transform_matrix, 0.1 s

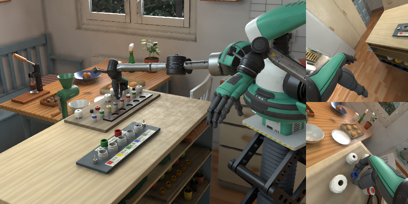R 364 -792 35, -1 -1 -100, -67 -75 1, 18, tips 15 31 124, 24 64 125, 7 63 125, -10 40 64, -21 40 57. L 443 170 298, 0 0 -100, -100 0 0, 96, tips 15 12 123, 21 -106 124, 4 -106 125, -13 -107 122, -28 -104 102. Base. Camera 1106 913 747, -45 -81 -38, -87 50 -2
right matrix: 0.746 -0.666 -0.006 0.364 -0.666 -0.746 -0.005 -0.792 -0.001 0.008 -1.000 0.035; gripper: 0.018; thumb: 0.015 0.031 0.124; index: 0.024 0.064 0.125; middle: 0.007 0.063 0.125; ring: -0.010 0.040 0.064; little: -0.021 0.040 0.057
left matrix: 0.000 -1.000 -0.001 0.443 -1.000 0.000 0.000 0.170 0.000 0.001 -1.000 0.298; gripper: 0.096; thumb: 0.015 0.012 0.123; index: 0.021 -0.106 0.124; middle: 0.004 -0.106 0.125; ring: -0.013 -0.107 0.122; little: -0.028 -0.104 0.102
base: 0.000 0.000 0.000

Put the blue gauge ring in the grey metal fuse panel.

right matrix: 0.746 -0.666 -0.005 0.364 -0.666 -0.746 -0.005 -0.792 0.000 0.007 -1.000 0.041; gripper: 0.003; thumb: 0.016 0.041 0.122; index: 0.023 0.060 0.124; middle: 0.007 0.058 0.123; ring: -0.010 0.040 0.061; little: -0.020 0.040 0.055
left matrix: 0.000 -1.000 0.000 0.443 -1.000 0.000 0.000 0.171 0.000 0.000 -1.000 0.298
